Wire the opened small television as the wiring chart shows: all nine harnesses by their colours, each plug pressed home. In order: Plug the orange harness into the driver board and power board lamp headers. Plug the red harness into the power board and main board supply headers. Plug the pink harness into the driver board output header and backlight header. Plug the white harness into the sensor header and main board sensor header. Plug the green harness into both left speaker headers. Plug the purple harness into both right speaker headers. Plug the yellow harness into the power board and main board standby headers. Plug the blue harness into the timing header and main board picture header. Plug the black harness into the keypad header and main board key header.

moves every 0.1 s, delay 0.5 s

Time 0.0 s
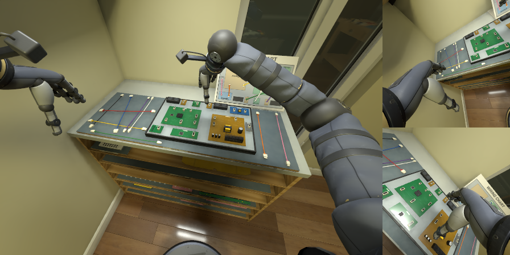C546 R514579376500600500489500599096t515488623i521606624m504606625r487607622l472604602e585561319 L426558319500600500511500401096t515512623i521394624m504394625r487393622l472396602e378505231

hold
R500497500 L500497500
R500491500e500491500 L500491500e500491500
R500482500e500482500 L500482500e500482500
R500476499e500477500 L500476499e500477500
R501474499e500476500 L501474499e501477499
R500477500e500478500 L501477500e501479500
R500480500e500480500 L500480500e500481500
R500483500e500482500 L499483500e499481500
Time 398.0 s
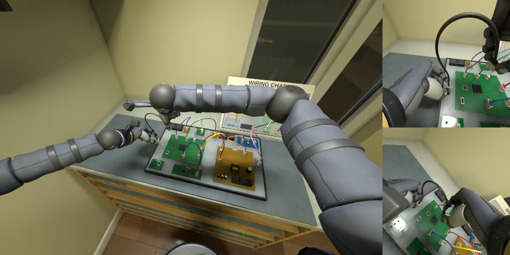C546 R479600356507600500485501599005t515532624i516559625m507545563r490543556l478541551e561552324 L461631357561578513522499403005t509468624i516442626m507455564r490458557l478458552e379580272

R502481503502494496500 L501499498500498500500i501507498m500500501r500500501l500501501
R502490502501497498500 Lm500500502r500501502
L501501500
hold
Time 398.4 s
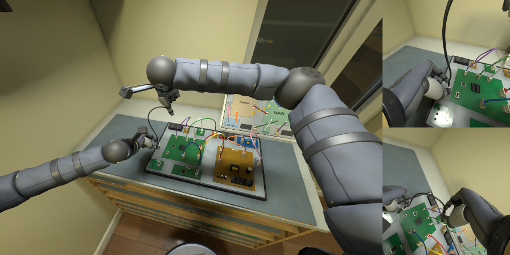C546 R482583359520598508464500593005t515532624i516559625m507545563r490543556l478541551e562540323 L463630351555579525541500409004t508468624i516442626m506455564r490458557l478459552e381585271

hold
Lm500501501r500500501l501500501
Lt501496499i500505498m500500501
Lt500499500i500501500m500499500r500500499l500500499
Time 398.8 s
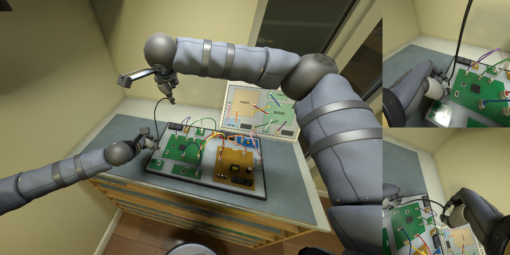C546 R483575360525596512456500590005t515532624i516559625m507545563r490543556l478541551e562537322 L464630351555579527544500410004t510468624i516441626m507455565r490458558l478459553e381586271

Lt500501500i500498500m500499499r500500499l499500499
Lt500502500i500497500
R500499500 Lt500504500i500496500
Lt501506500i499492500m500501501r500500502l501500501
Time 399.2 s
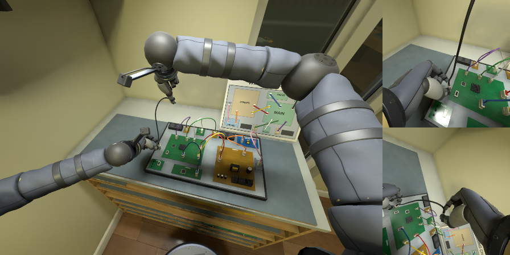C546 R483575360525596512456500590005t515532624i516559625m507545563r490543556l478541551e562537322 L464630351555579527544500410004t510468624i516441626m507456566r490458559l478459554e381586271

Lt503506500i499492499m500500502l501502503
Lt504503500m500502505l501502503
Li500498499r500500502l501502503
Lt502500500m500500502l501500502
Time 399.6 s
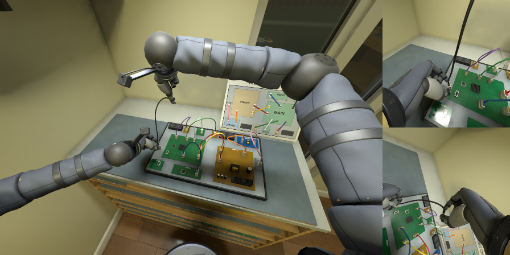C546 R483575360524596512456500590005t515532624i516559625m507545563r490543556l478541551e562537322 L464630351555579526544500410008t510470624i516439626m507455565r490458558l477460553e381586271

Lm500500502r500500502l501500502
Lm500500502r500500502
Lr500500502l500500502
Lm500500502r500500502
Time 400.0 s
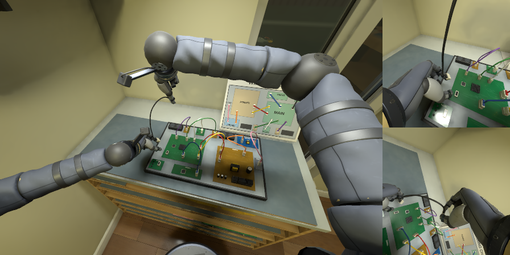C546 R483575360524596512456500590005t515532624i516559625m507545563r490543556l478541551e562537322 L464630351555579527544500410017t513476624i515430625m507457569r490458560l478461556e381586271

L499499499m500500502l500499501
L496499498r500501501
L490499496r500501501
L480499494500500501500
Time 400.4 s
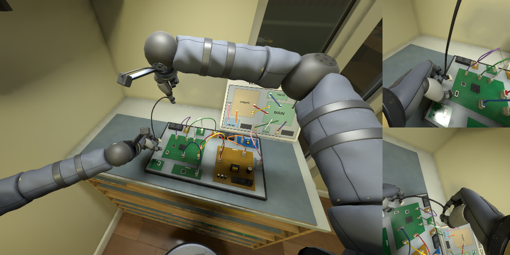C546 R483575360524596512456500590005t515532624i516559625m507545563r490543556l478541551e562537322 L464630351555579527544500410017t514476624i515430625m507457572r490458563l479462558e381586271

L469500494r500501501
L461504497500500501500e482483478
L462506500499500501500
L472505501499500501500
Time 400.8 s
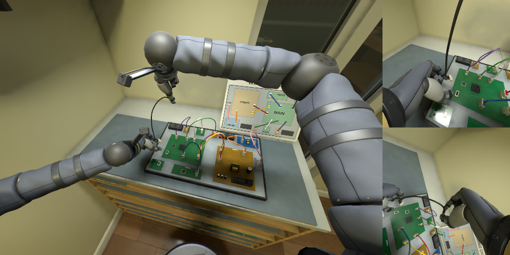C546 R483575360524596512456500590005t515532624i516559625m507545563r490543556l478541551e562537322 L462630350555579526544500410017t514476624i515430625m507457574r490459565l479461559e380585269

L484503501
L493502500
hold
hold
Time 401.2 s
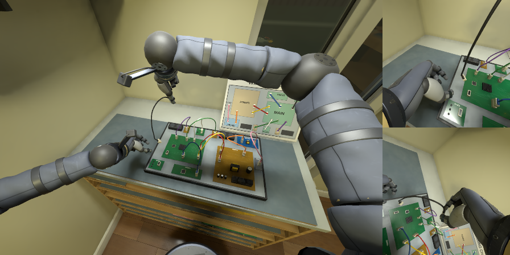C546 R483575360524596512456500590005t515532624i516559625m507545563r490543556l478541551e562537322 L447631349553581526544500410017t515476624i515430625m507457574r490460566l479461559e373579261

L501499500
hold
hold
hold
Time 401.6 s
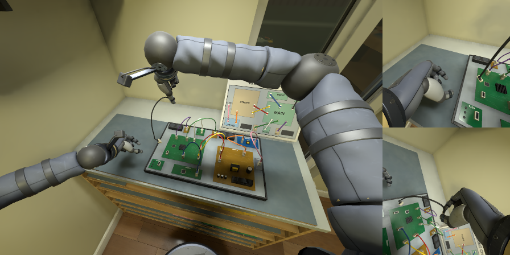C546 R483575360524596512456500590005t515532624i516559625m507545563r490543556l478541551e562537322 L442632349553581526544500410017t515476624i515430625m507457574r490460566l479461559e371578258

hold
L504498500502500499500
L508497500504499498500
L515494500506498496500
L521491501509498494500
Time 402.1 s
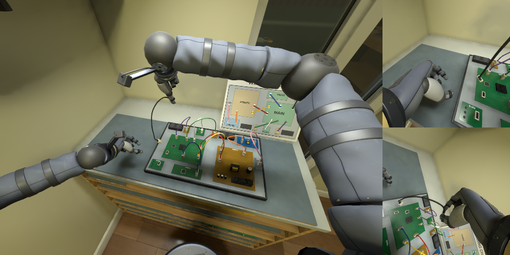C546 R483575360524596512456500590005t515532624i516559625m507545563r490543556l478541551e562537322 L442632349553581526544500410017t515476624i515430625m507457574r490460566l479461559e371578258

L524490501510498493500
L524491501510498492500
L518493501508498494500
L511495500505499496500
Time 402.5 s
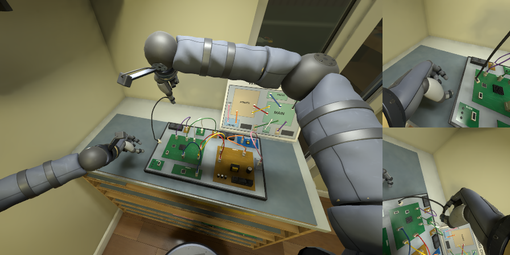C546 R483575360524596512456500590005t515532624i516559625m507545563r490543556l478541551e562537322 L446630349555578531545503411017t515476624i515430625m507457574r490460566l479461559e372580258

L505497500
hold
hold
L500500500
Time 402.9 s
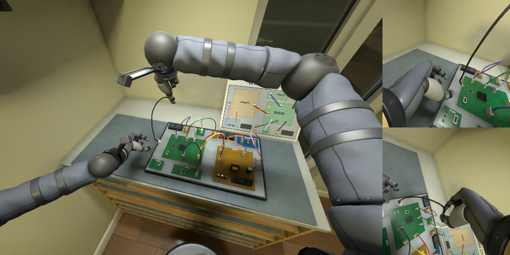C546 R483575360524596512456500590005t515532624i516559625m507545563r490543556l478541551e562537322 L455626350561567542549511413017t515476624i515430625m507457574r490460566l479461559e376588258

L501500500501500501500
L507502503503502504500e503501507
L512504505504504508500
L514504508503503506500
L514504508t501495500i500503500
L510503505i500504500
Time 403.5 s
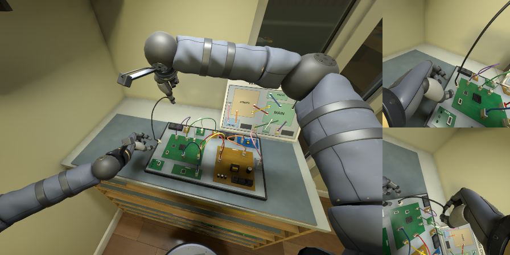C546 R483575360524596512456500590005t515532624i516559625m507545563r490543556l478541551e562537322 L457625350562565544549512414017t515476624i515430625m507457574r490460566l479461559e376590258

L504501502t500495500
Lt500495500i500504500
Li500504500
Lt500496500i500504500
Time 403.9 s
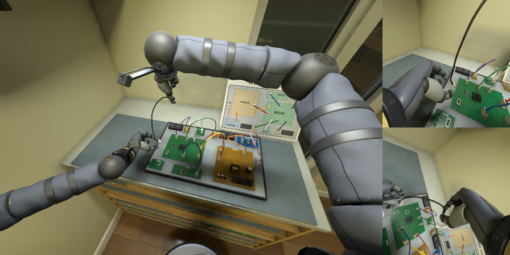C546 R483575360524596512456500590005t515532624i516559625m507545563r490543556l478541551e562537322 L462627353559568544544519412016t515475624i515431625m507457574r490460566l479461559e380592263

Rt501512496 Lt500496500i500504500
Lt500495500i500505500
Lt500497499i500504499
Lt500493497i501508497m500499498r500499498l500500498
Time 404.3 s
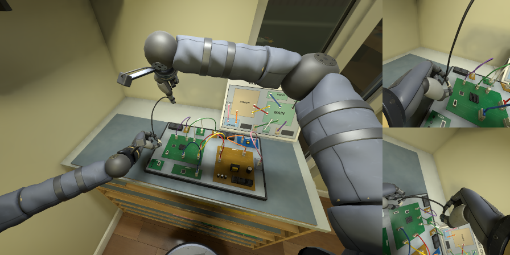C546 R483575360524596512456500590005t515532624i516559625m507545563r490543556l478541551e562537322 L464628354559568544544519412007t515468625i516436625m507457574r490460566l479461559e381593264

Lt501489496i502511496m500500497r500500497
Lm500500497r500500497l501500497
Lt501488496m500500497r500500497
L500499501m500500497r500500497l501499498
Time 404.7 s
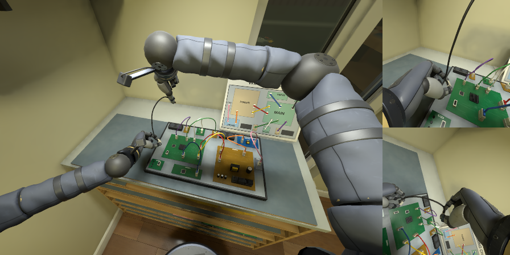C546 R483575360524596512456500590004t515533624i516560625m507545563r490543556l478541551e562537322 L463628354559568544544519412004t515467625i515438626m507457574r490460566l479461559e381593264

R500503498 L498497504500502501500m500500497r500500497l500500498
R500506497 L496493510500504503500
R499512495500502501500 L491487520499507505500t501489497m500500497r500500497l500500498
R498519492499504503500 L487482528498511506500
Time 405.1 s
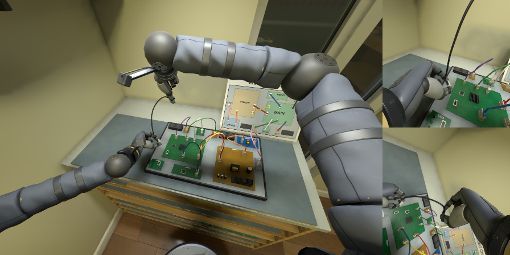C546 R483575360524596512456500590004t515533624i516560625m507545563r490543556l478541551e562537322 L463628354559568544544519412003t515466624i516439625m507456570r490460563l479461556e381593264

R496525490498508505500 L482476529497513508500m500500497r500499498l500499498
R494528490497511506500 L479472525497515509500e491447516
R493530489497513508500 L478472515497516509500
R493530488497514509500 L478476506497516510500t502489497m500499499r499499499l500499499
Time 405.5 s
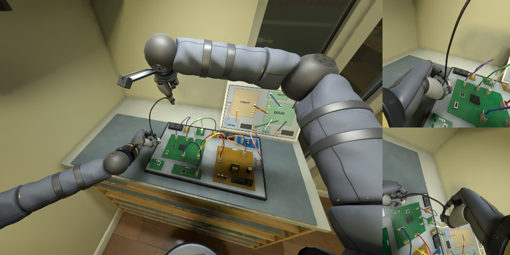C546 R483578359524596512457500590004t515533624i516560625m507545563r490543556l478541551e562538322 L461625358558570541538520410003t515466624i516439625m507456567r490460559l479461554e380588267

R493529488497514509500 L480487501497515510500
R493529488497513508500e494518501 L483497501497515509500e500476503
R492531488497513508500e494518501 L487509504497515509500r500499499e505485509
R491533488497513508500 L490518506498515509500e509498513
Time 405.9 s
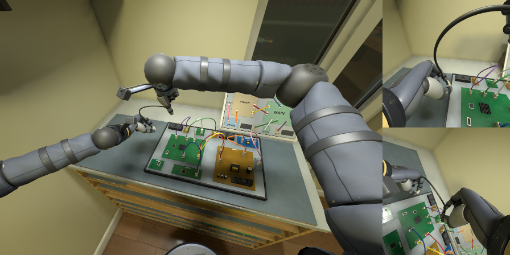C546 R481588355518598506469500595004t515533624i516560625m507545563r490543556l478541551e561546323 L454616368557578527518520404003t515466624i516439625m507456564r491459558l479460552e376568273

R490537486496513508500 L490522508498515509500
R489540484497513508500 L491525506497516509500
R489543482497512508500 L492525506497517510500
R488543481497512508500 L492524506498516510500
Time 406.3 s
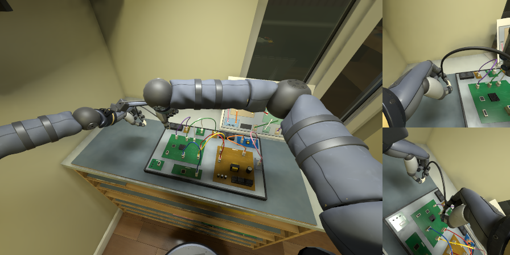C546 R477601350505600499489501599004t515533624i516560625m507545563r490543556l478541551e558554324 L445612368549586512494517402004t515466624i516439625m507455563r490458557l478459551e376555276

R489539482498511507500 L492522506498514509500
R491533485498509506500 L493519506498513508500
R494522490499506504500e494515496 L495514504499510506500
R497513494499504502500 L497509502499506504500
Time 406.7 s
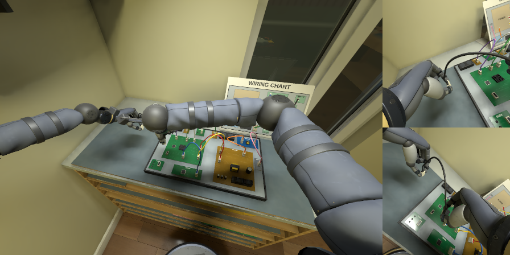C546 R472618343492600495508506599004t515533624i516560625m507545563r490543556l478541551e554567323 L441623371538592498470510405004t515466624i516439625m507455563r490458556l478459551e381562281

R499505497 L498503501
Rt501510497i502489497
R500500500
hold
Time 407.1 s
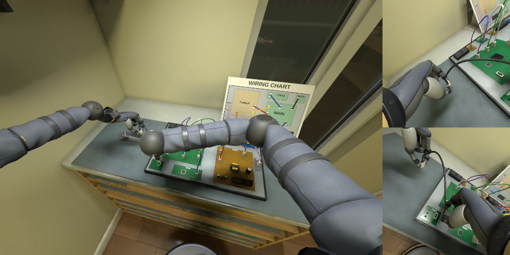C546 R467635336481598493523511597004t515533624i516560625m507545563r490543556l478541551e551578320 L437633373524596488449502414004t515466624i516439625m507455563r490458556l478459551e387567287

L500500500
hold
hold
R500503498505502501500t501511497i502488496
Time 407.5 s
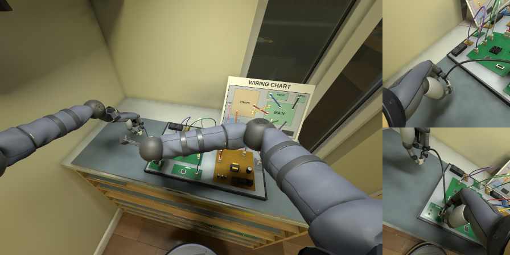C546 R467636335480598493524512596004t515533624i516560625m507545563r490543556l478541551e550579320 L436633374522597487447500415004t515466624i516439625m507455563r490458556l478459551e388568288

R500508497509505501500
R500508497508505500500
R500504499i501488496
R499503502500500500500
R498503505500498500500
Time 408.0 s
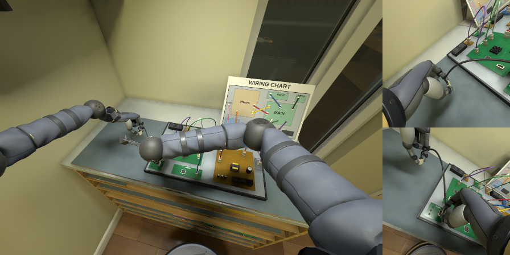C546 R466636335480598496526509596004t515533624i516560626m507545563r490543556l478541551e550579320 L436633374522597487447500415004t515466624i516439625m507455563r490458556l478459551e388568288

R499504504502497502500
R500503503506497504500
R502503500509501505500
R504504497510507506500e499507497
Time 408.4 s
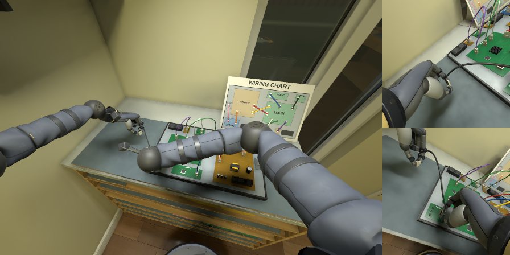C546 R466638335479598504530502595004t515533624i516559625m507545563r490543556l478541551e548581319 L436633374522597487447500415004t515466624i516439625m507455563r490458556l478459551e388568288

R505504496510504507500
R505505497509496507500
R505505496506497504500
R505505495502503501500
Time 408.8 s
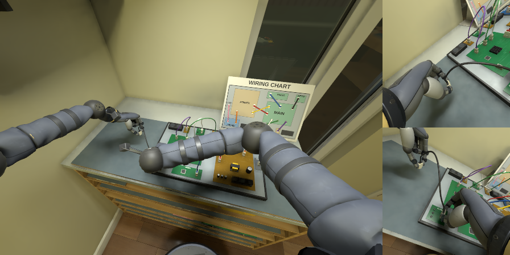C546 R465638336475596509526498596005t516532624i516559625m507545563r490543556l478541551e550582319 L436633374522597487447500415004t515466624i516439625m507455563r490458556l478459551e388568288

R501505498497503496500
R496505503492500491500t498510497
R496505503492499492500
hold
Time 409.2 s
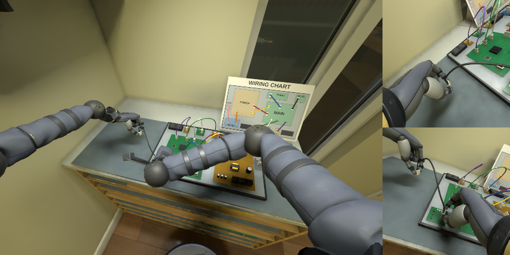C546 R467639335466591523529487595004t517533624i516560625m507545563r490543556l478541551e553584318 L436633374522597487447500415004t515466624i516439625m507455563r490458556l478459551e388568288

R501505501
hold
hold
R502504500498498499500t499517494i504480492l500500501
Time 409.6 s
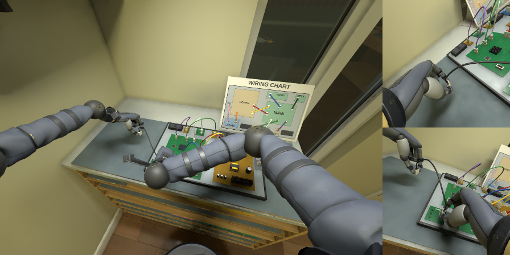C546 R466639335473595518530491595004t517534624i515561626m507545563r490543556l478541551e550584319 L436633374522597487447500415004t515466624i516439625m507455563r490458556l478459551e388568288

R503503500497497499500t499524490i505473488
R503505500502501499500t499525490
R501506499507505498500e487503498
R501507499503503498500t501525490i504473488l500500499
